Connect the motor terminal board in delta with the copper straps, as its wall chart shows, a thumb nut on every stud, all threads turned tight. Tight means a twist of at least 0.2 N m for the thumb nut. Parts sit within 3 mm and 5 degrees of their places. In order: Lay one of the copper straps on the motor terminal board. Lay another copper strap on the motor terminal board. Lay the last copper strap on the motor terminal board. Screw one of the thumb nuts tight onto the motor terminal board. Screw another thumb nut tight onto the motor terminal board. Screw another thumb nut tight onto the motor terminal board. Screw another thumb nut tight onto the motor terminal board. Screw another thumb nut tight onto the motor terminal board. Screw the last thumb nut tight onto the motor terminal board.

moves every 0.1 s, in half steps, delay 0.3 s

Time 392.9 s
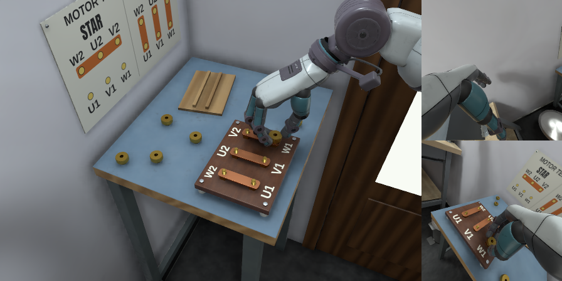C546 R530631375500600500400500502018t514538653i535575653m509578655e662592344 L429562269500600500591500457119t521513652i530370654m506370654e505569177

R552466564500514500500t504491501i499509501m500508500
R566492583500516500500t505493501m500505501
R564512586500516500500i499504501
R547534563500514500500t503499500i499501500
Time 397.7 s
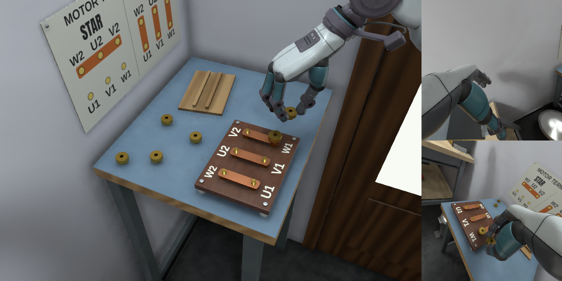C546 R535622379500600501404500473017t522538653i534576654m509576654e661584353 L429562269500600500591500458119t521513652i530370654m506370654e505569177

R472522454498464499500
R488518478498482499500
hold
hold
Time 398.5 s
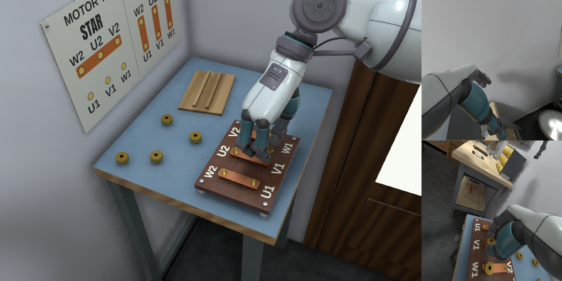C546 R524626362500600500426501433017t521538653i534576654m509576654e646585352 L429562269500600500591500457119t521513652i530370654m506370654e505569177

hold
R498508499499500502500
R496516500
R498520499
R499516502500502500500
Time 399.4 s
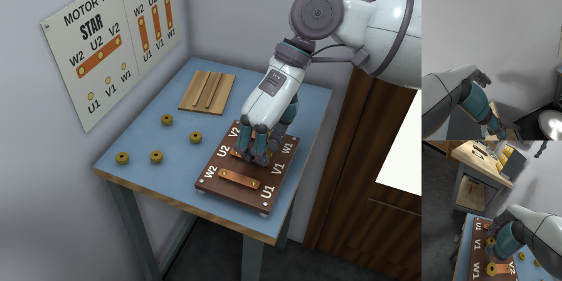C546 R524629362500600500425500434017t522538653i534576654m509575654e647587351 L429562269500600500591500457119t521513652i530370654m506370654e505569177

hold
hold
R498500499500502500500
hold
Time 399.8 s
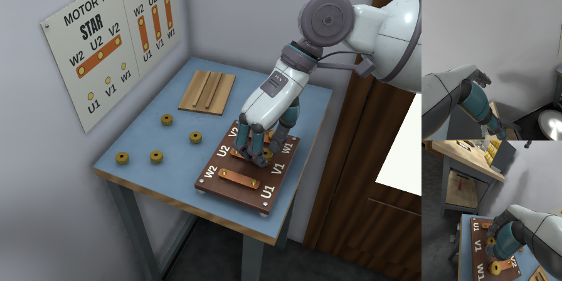C546 R524629362500600500416500446017t521538653i534575654m509576654e650588350 L429562269500600500591500457119t521513652i530370654m506370654e505569177

hold
hold
R500502500500516500500
R500502500500534500500t501510497i499496499m500496499
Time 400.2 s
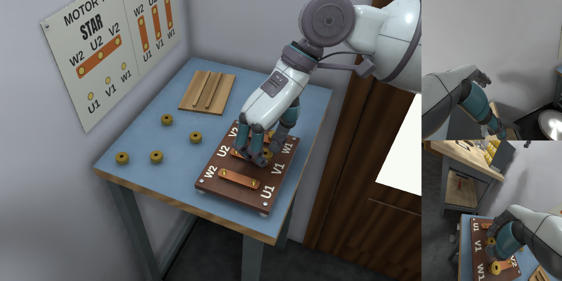C546 R524629362500600500415500447017t521538653i534575654m509576654e650588350 L429562269500600500591500457119t521513652i530370654m506370654e505569177

R500502500500542500500t500503500i500499500m500498500
R498500499501540503500t500499500i500501500m500500499
R496500500498526511500m500500499
R496498500494512520500t501500500i500501500m500501500
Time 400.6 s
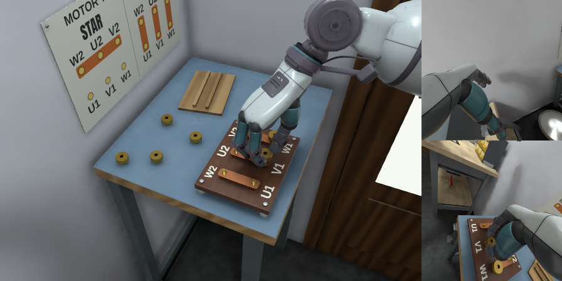C546 R524629362501600499407500463018t520538653i534576654m509576654e653590348 L429562269500600500591500457119t521513652i530370654m506370654e505569177

R495498497492502528500t501501500i500502500
R493496493492500531500t501500499i500503500m500504500
R489498476496500521500t501499499i500506500m500506500
R485502460t502502499
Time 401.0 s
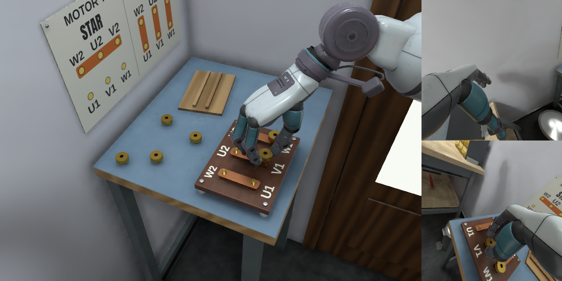C546 R523629361489599496404489475024t520532654i534577654m509577654e659593343 L429562269500600500590500457119t521513652i530370654m506370654e505569177

R468502458t503505499i500504500
R451502473t503509498m500502500
R447500504t501508498
R460502529t499505499e455500504
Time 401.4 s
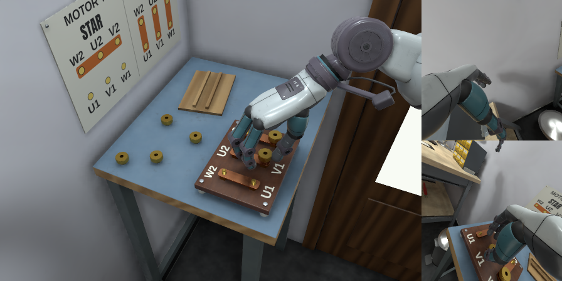C546 R520629355480598495405480475036t522526654i534583654m509583654e661597339 L429562269500600500591500457119t521513652i530370654m506370654e505569177

R485500542t499501501
R506500542t499499501
R529498533t498496501
R545502519t498494501
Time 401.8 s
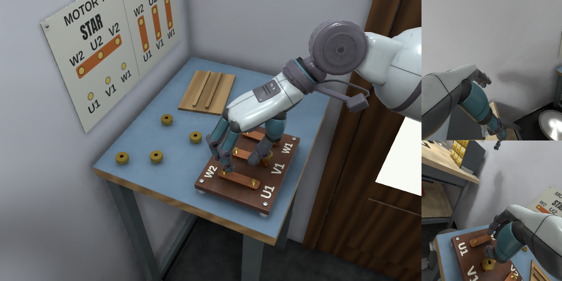C546 R511629359480598494405480475027t523536652i534583654m509584654e652597339 L429562269500600500591500458119t521513652i530370654m506370654e505569177

R549504498t499492502
R543506478t503489503
R525504457t507487503
R505506444t511492502
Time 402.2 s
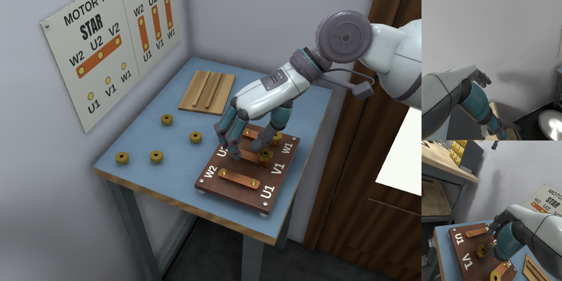C546 R519628364480598495406479475026t514538651i534583654m509584654e658595341 L429562269500600500591500457119t521513652i530370654m506370654e505569177

R474500452t511500501
R452500472t507505500
R449500505t501506499
R460502529t497505499
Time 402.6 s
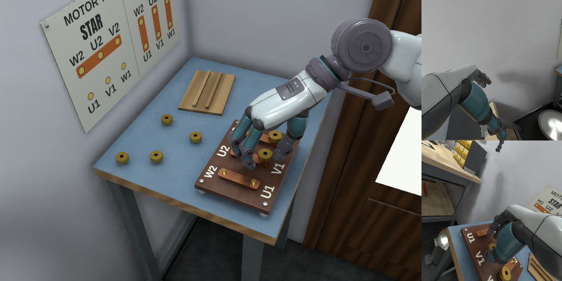C546 R520629355480598495405479475038t523525654i534583654m509584654e661597339 L429562269500600500590500457119t521513652i530370654m506370654e505569177

R485500542t496504499
R508500543t494501499
R532502532t495499500e523496505
R546504520e539498499
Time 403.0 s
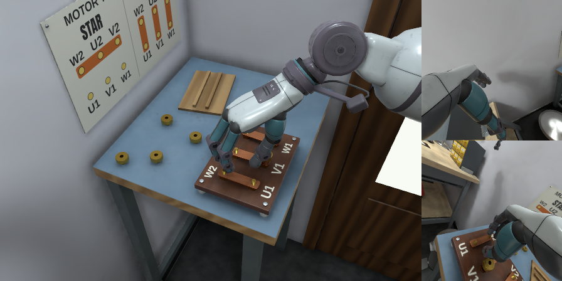C546 R511629359480598494405479475030t525534653i534583654m509584654e652597340 L429562269500600500591500458119t521513652i530370654m506370654e505569177

R549504498t498493501
R543504478t502489502
R525504457t506488503
R506504447t511493502
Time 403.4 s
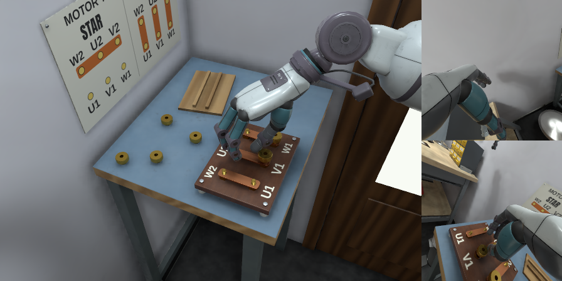C546 R518628364480598495405479475024t515540651i534583654m509584654e658596341 L429562269500600500591500457119t521513652i530370654m506370654e505569177

R475500453t512500501
R453500473t509506500
R448502503t504507500
R461502527t501507499
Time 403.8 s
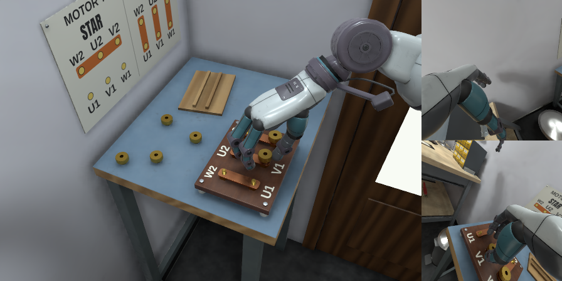C546 R520629356480598495405479475040t522524654i534583654m509584654e660597338 L430562269500600500590500457119t521513652i530370654m506370654e505569177

R485502542t497504499
R508500543t495502499
R532502532t494499500
R546502520t495496501
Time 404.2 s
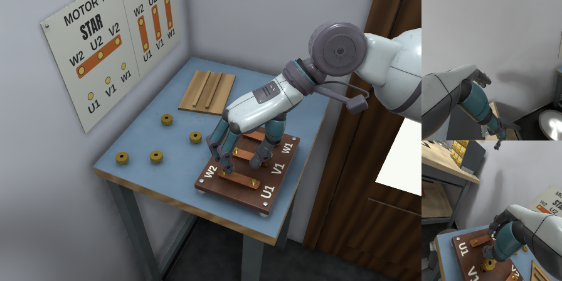C546 R511629359480598494405480475029t527534653i534583654m509584654e652597340 L429562269500600500591500458119t521513652i530370654m506370654e505569177

R549504498t497492502
R545506479t501487503
R527506458t505486503e532514480
R507506445t511488503
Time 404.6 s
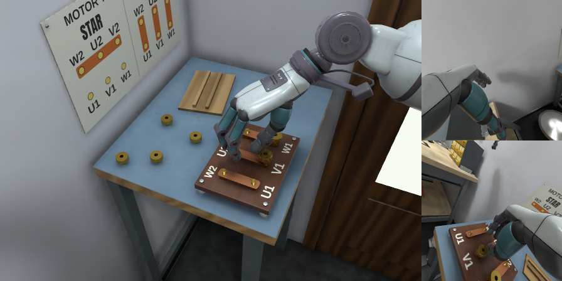C546 R518628364480598495405479475022t516542651i534583654m509584654e658595341 L429562269500600500591500457119t521513652i530370654m506370654e505569177

R475502451t512498501
R452498472t509504500
R449500505t504505499
R460502529t501506499
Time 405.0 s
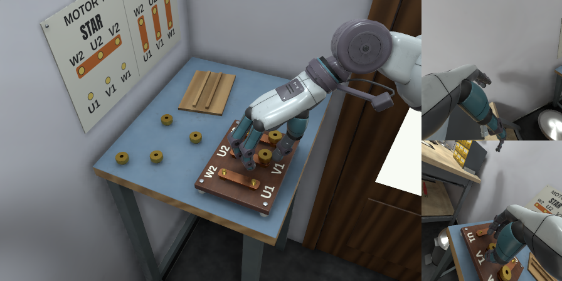C546 R520629356480598495405479475040t522524654i534583654m509584654e661598338 L430562269500600500590500457119t521513652i530370654m506370654e505569177

R485500542t497505499
R508500543t494503500
R533502533t493500500
R545504522t494496501
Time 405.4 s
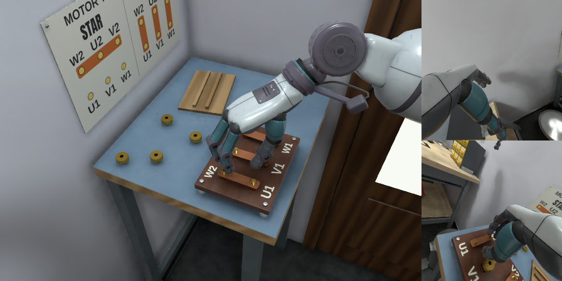C546 R511629359480598494405480475030t527533653i534583654m509584654e652597340 L429562269500600500591500458119t521513652i530370654m506370654e505569177

R550504499t496492501
R545506479t500488502
R527504458t504487503
R504506446t510489503
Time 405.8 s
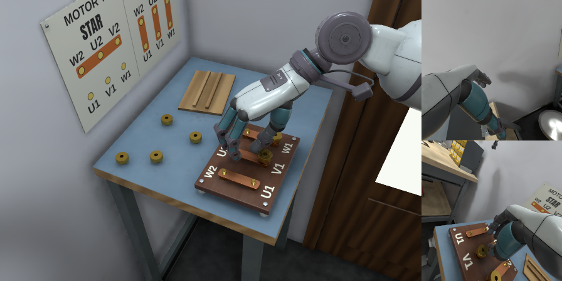C546 R518629364480598495405479475022t516541651i534583654m509584654e658595341 L429562269500600500591500457119t521513652i530370654m506370654e505569177

R475502451t513498502
R453500470t510505500e459514486
R450500504t505507500e449506494
R460502529t501507499e456498505
